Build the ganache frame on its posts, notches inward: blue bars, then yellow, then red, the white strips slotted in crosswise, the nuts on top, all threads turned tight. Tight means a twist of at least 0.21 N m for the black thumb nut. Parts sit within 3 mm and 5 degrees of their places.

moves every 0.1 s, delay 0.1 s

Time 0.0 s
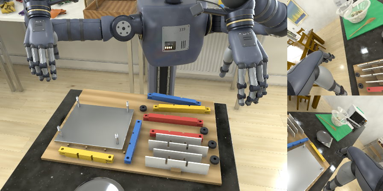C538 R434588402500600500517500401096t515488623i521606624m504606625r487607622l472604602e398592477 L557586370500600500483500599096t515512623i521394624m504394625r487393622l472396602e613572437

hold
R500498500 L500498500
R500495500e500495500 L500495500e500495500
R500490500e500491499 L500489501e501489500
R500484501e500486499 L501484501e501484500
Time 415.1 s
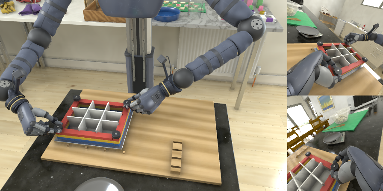C538 R429639387584554510512500401008t512531623i516564625m507544564r490541557l479541552e389605485 L486640417424554535542500591010t518472624i515436625m506457564r490459557l479460552e599587457

hold
Rt506535483r500502499l500501499
Rt503528488i504473488r500501499 Lt503470488i506530486r500499499
Rt501511497i502490497r500501500l501500500 Lt502488497i502513496
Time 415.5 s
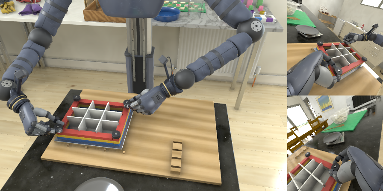C538 R430640387584554509511500401006t518532623i517562624m507545563r490542556l478542551e389606485 L487640417424554536543500590009t514470624i515436625m506456563r490458556l478459551e599587458

Rt500499500i500501500r500499501l500499501 Lt501501500i501500500r500501500
Rt499498500i499502500 Lt501502500i500498500r500501501
Rt499498499i499502499 Lt500503500i500497500
Rt499498499i499503499 Lt500504500i500497500
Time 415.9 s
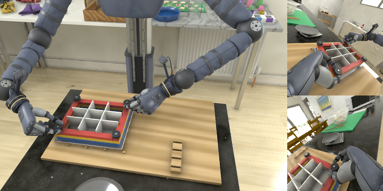C538 R428639387584554508510500401013t518527624i517567625m507545563r490541557l478541552e389606485 L487640417424554537543500590014t514473624i515433625m506456563r490459557l478459551e599587458

Rt498494500i499506500m500499505r500499504l501499502 Lt501508500i500494500m500501505r500500502l500501501
Rt498493501i499508501m500498507l501498503 Li500494500m500502507r500501506l501502506
R501500499t498495501i499505501m500498508l501499505 L502500500t501503500i500498500m500502507
Ri499500500m500500506r500501504l500499504 Lm500500506l500501503
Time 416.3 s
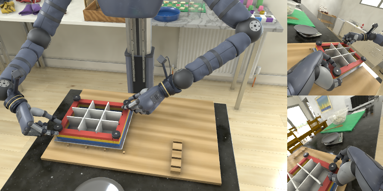C538 R427639387584554508510500400022t516521624i515574625m507543569r490540561l479539555e389605485 L486640418424554537543500590023t515480624i515427625m506458569r490460562l479461556e599588458

R501500500m500501504r500501504l500499503 Li500501500m500499505r500500502l500500502
Rt500501500m500501503l500500502 Lr500500502l500500502
Rr500500502l501500502 Lr500500502
R499500501 L499500500r500500502l500500502
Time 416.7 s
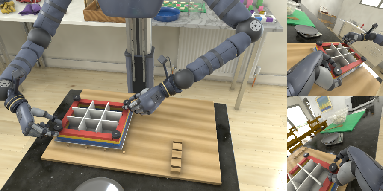C538 R427639387584554508510500400022t515521624i515572625m507544574r490541565l479539558e389605485 L486640418424554536543500590022t515479624i515428625m506457574r490460564l479461558e599588458

Rr500499501
Rr500499501 Lr500500501
hold
L499500500500499500500t500499500i500502500
L499500500500498500500t500489498i501511498m500500499r500500499l501500499
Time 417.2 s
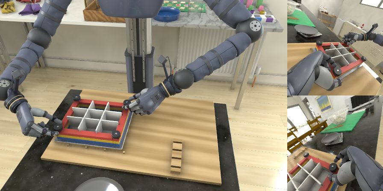C538 R427639387584554508510500400021t515521624i515572625m507544574r490540566l479539559e389605485 L486640418424554536543500590022t515479624i515428625m506457574r490460566l478461560e599587458

L496497502500497501500t500498500i500503500m499500500r500500501l501500500e501484484
L497497503500494501500t501487498i502512497m500500498r500500498l501500498e499470471
L501500501500491500500t500504501i499495501m500500501r500500501l500500501
L504503499500490498500i499495501
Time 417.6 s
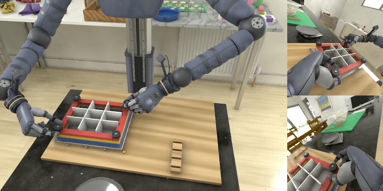C538 R427639387584554508510500400021t515521624i515572625m507544574r490540566l479539559e389605485 L485639418421553531537500593011t516472623i516435624m506457573r490460565l479461559e599578449

L503502501500488499500t499506501i498493501l500500501
L502501502500486500500i499498500
L501501502500491500500t500501500
Lt500499500i500501500
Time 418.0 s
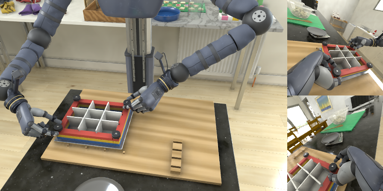C538 R427639387584554508510500400021t515521624i515572625m507544574r490540566l479539559e389605485 L486640418417554516519500598020t515478624i515429625m506457574r490460566l479461560e597574445

hold
L499499500500500500500
hold
L500500500
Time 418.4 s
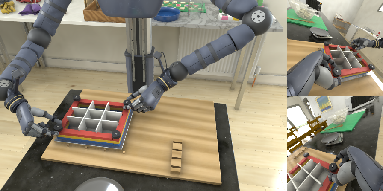C538 R427639387584554508510500400021t515521624i515572625m507544574r490540566l479539559e389605485 L486639418417554516519500598019t515477624i515429625m506457574r490460566l479461560e597574444

Lt500496500i500504500
Lt500495500i500505500
L500500501i500505500
Lt499499500i500505500
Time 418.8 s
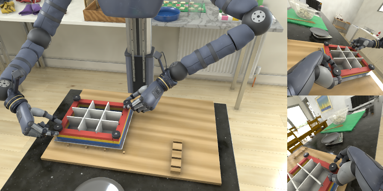C538 R427639387584554508510500400021t515521624i515572625m507544574r490540566l479539559e389605485 L486640418417554516519500598014t515474624i515433625m506457574r490460566l479461560e597574445

Lt500501500i500503500
L500500500500501500500t501486496i502514496m500500499r500500498l500500499
Lt503471489i505528488m500500497r500500497l500500497
L500500500500501500500t504461482i507537480
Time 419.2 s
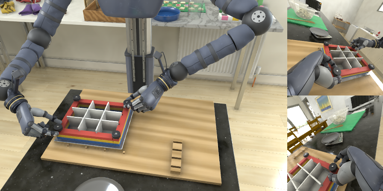C538 R427639387584554508510500400021t515521624i515572625m507544574r490540566l479539559e389605485 L486640418417554516520500598011t515472624i515436625m506457573r490460565l479461559e597574445

L500500500500502500500i507536481m500500497r500500497l501500497
L500499500500506500500i507536481m500500497r500500497l501499498
L500499499500509500500m500500497l501499498
L500499499500511500500m500500497r500500497l500500498
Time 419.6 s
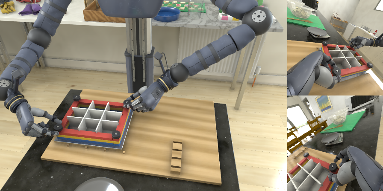C538 R427639387584554508510500400021t515521624i515572625m507544574r490540566l479539559e389605485 L486640418419554523527500596010t516471624i515436625m507457569r490460561l479460555e598574445

L499499500500511500500m500500497l500500498
L499499500500511500500
L500500500500510500500t503462482m500500497r500499497l500499498
L504500498
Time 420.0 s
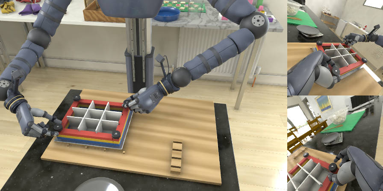C538 R427639387584554508510500400021t515521624i515572625m507544574r490540566l479539559e389605485 L485640418423554535542500591009t515470624i515437625m507456566r490460559l479460553e599584454

L504500499500502500500
Lt504464483m500499498r499499499l500499499
hold
Lt502472489i505528488r500499499
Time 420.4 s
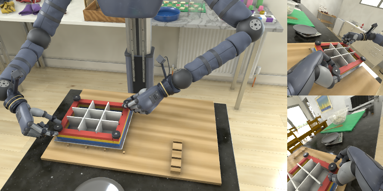C538 R427640387584554508510500400021t515521624i515572625m507544574r490540566l479539559e389605485 L485640418424554537544500590009t516470624i516437625m507455563r490458557l478458551e599586456

Lt500490497i501510497m500501501r501500500
Lt500501500i500499500l500501501
Lt499502500i499498500
Lt500503500i500498500
Lt500504500i500497500
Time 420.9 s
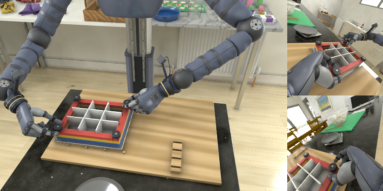C538 R427639387584554508510500400021t515521624i515572625m507544574r490540566l479539559e389605485 L486640418424554537543500590013t516473624i515433625m507457564r491459557l478459552e599586456

Lt499507500i500494500m500500505r499501504l501501502
Lt499505500i500493500m500500506l501502503
R500500500 Li500497500m500500506r499499505l501501505
Lm500500505r500500505
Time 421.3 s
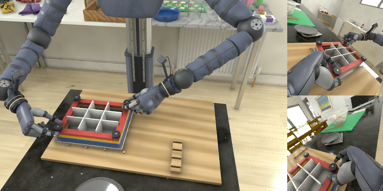C538 R427639387584554508510500400021t515521624i515572625m507544574r490540566l479539559e389605485 L486640418424554537543500590022t515479624i515426625m507457570r490459561l479461555e599586456

Li500502500l500500503
Lm500500503r500501503
Ll500500502
hold
Lr500500501
Lt500498500i500501500
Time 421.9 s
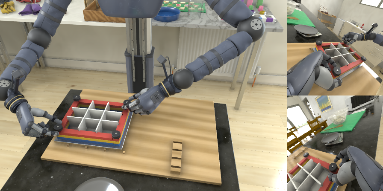C538 R427639387584554508510500400021t515521624i515572625m507544574r490540566l479539559e389605485 L486640418424554537543500590022t515479624i515428625m507457574r490460566l478461560e599586456

L500500499500498500500t500494500i500507499m500500499r500500499l501500499
L500499499500496500500t500498500i500501500m499500500r500500501l501500500
L498498501500495500500t500493499i501508499m500500499r500500499l500500499
L500499501500493500500t500502501i500498501m500499501r500500501l500500501
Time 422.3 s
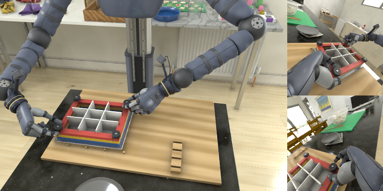C538 R427639387584554508510500400021t515521624i515572625m507544574r490540566l479539559e389605485 L485639418422554533539500592016t515475624i515432625m506457574r490460566l479461559e599580451

L502500500500492500500
L503501501500490500500
L502501503500487500500t500501500
L502501502500487499500
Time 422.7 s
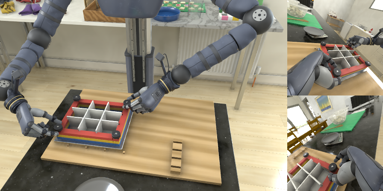C538 R427640387584554508510500400021t515521624i515572625m507544574r490540566l479539559e389605485 L486639418418553520524500597019t515477625i515430626m507456574r490460566l479461560e597572443

hold
hold
hold
hold
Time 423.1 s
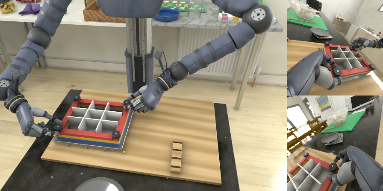C538 R427640387584554508510500400021t515521624i515572625m507544574r490540566l479539559e389605485 L486640418417554516518500598019t515477625i515430626m507456574r490460566l479461560e596571442

L500500501t500494500i500507500
L500500502
Li500507500
L500500500500501500500t500499500i500504499
Lt501485496i502518494m500500498r500500498l500500498
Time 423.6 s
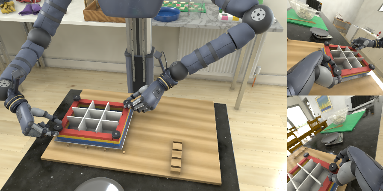C538 R427639387584554508510500400021t515521624i515572625m507544574r490540566l479539559e389605485 L486640418417554516519500598013t515473625i515434626m507456574r490460566l479461560e596571443

L500500501500501500500t503470488i506531486m500500497r500500497
L500500501500501500500t505460481i508539479m500500497l501500497
L500500501500502500500m500500497r500500497l501499497
L500500500500505500500i508539479m500500497r500500497
